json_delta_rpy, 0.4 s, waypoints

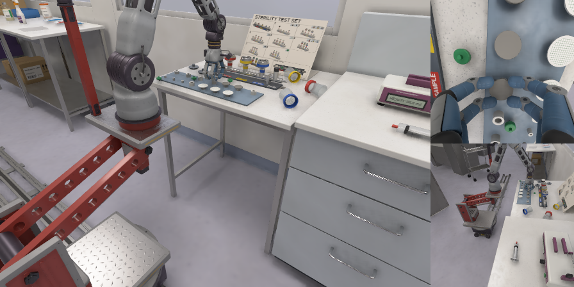R 731 -41 888, -1 0 -100, -99 -13 1, 20, tips 19 -20 130, 18 17 130, -18 15 130, -18 -17 130. Base. Camera -240 -769 1316, 67 50 -55, 60 -80 0

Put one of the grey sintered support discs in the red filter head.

{"arm": {"position": {"x": 116.1, "y": 15.2, "z": 101.6}, "grip": 0.05, "thumb": {"thumb_x": -0.1, "thumb_y": 1.7, "thumb_z": -0.7}, "index": {"index_x": 0.0, "index_y": -3.7, "index_z": -1.2}, "middle": {"middle_x": 0.0, "middle_y": -2.6, "middle_z": -1.7}, "ring": {"ring_x": 0.0, "ring_y": 4.2, "ring_z": -1.5}}}
